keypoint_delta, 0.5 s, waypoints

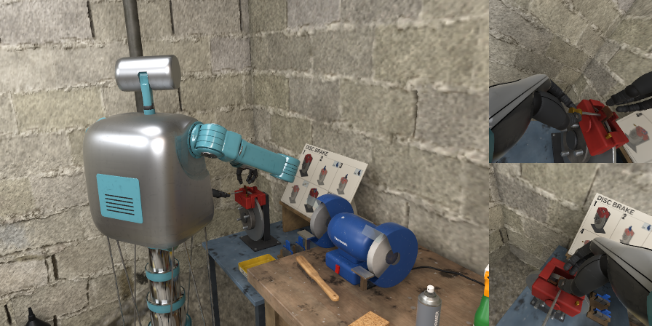R -29 594 1704, -17 93 33, 89 0 45, 20, tips 15 29 124, 21 64 125, 4 64 125. L -115 641 1662, 86 31 40, 45 -9 -89, 1, tips 16 -36 124, 16 -57 125, 7 -45 63. Base. Camera 909, -2 29 96, 100 5 0

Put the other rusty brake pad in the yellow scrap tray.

R500523500496500498504500502t500500501i500500500m500501500 L500500500498500504502500496t502486495i503515494m500500500
